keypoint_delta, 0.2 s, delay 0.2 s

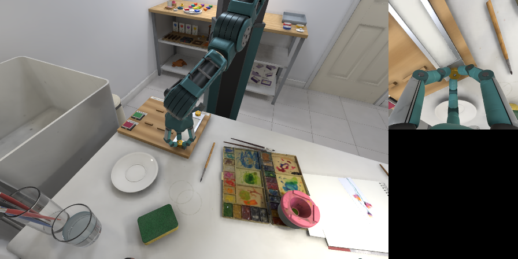R -29 498 417, 0 100 0, 12 0 -99, 18, tips 0 -15 151, 17 10 152, -15 9 152. Base. Camera 539, 4 72 69, 100 -5 0

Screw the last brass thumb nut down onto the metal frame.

R501498499501501488498501511t500500499i499500500m500500501 B500500500
